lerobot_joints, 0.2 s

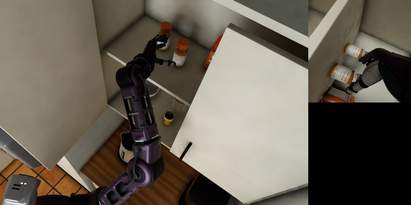R joints -6 143 34 66 83 -67 -29, 457 -454 1786, 21 -92 -34, 98 19 8, 72, tips 13 -1 106, 17 82 106, 3 84 105, -10 84 102, -23 84 88. Torso joints 927. Camera -51 -267 2359, 49 -17 -86, -17 -98 9
{"j1.pos": -5.8, "j2.pos": 143.2, "j3.pos": 33.7, "j4.pos": 66.1, "j5.pos": 83.5, "j6.pos": -66.6, "j7.pos": -29.2, "grip.pos": 89, "thumb_x.pos": 12.7, "thumb_y.pos": -1.5, "thumb_z.pos": 105.6, "index_x.pos": 17.4, "index_y.pos": 81.6, "index_z.pos": 106.5, "middle_x.pos": 3.3, "middle_y.pos": 83.7, "middle_z.pos": 105.3, "ring_x.pos": -10.4, "ring_y.pos": 83.7, "ring_z.pos": 102.0, "little_x.pos": -23.3, "little_y.pos": 83.8, "little_z.pos": 87.9, "t1.pos": 926.8}

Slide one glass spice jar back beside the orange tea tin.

{"j1.pos": -7.1, "j2.pos": 143.4, "j3.pos": 34.1, "j4.pos": 64.9, "j5.pos": 85.0, "j6.pos": -66.5, "j7.pos": -34.9, "grip.pos": 89, "thumb_x.pos": 12.7, "thumb_y.pos": -1.9, "thumb_z.pos": 105.2, "index_x.pos": 17.5, "index_y.pos": 84.4, "index_z.pos": 105.7, "middle_x.pos": 3.3, "middle_y.pos": 82.6, "middle_z.pos": 105.3, "ring_x.pos": -10.5, "ring_y.pos": 83.9, "ring_z.pos": 102.1, "little_x.pos": -23.2, "little_y.pos": 83.7, "little_z.pos": 88.6, "t1.pos": 926.9}
